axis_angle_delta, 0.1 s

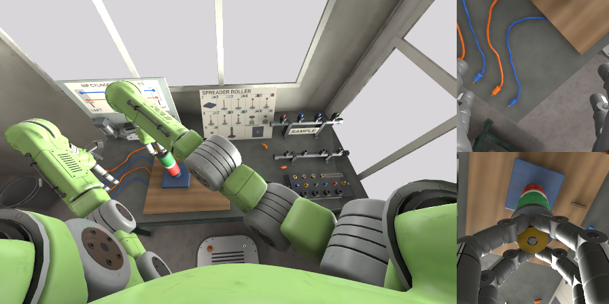R 479 248 287, -1 0 -100, 96 29 -1, 0, tips 19 -9 145, 18 6 144, -18 9 144, -18 -5 144. L 407 472 242, 4 -5 -100, -75 -66 0, 126, tips 18 74 147, 18 -74 147, -18 -74 147, -18 74 147. Base. Camera 103 -1 835, 53 -4 -85, -7 -100 0

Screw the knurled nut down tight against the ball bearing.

right position: -0.1 0.0 0.0; rotation: -0.02 0.02 1.00 3.0; thumb: 0.0 0.7 -0.3; index: 0.0 -1.0 -0.4; middle: 0.0 -1.2 -0.5; ring: 0.0 1.1 -0.5
left position: 0.0 0.0 0.0; rotation: 0.69 -0.72 -0.03 0.1
base: 0.0 0.0 0.0
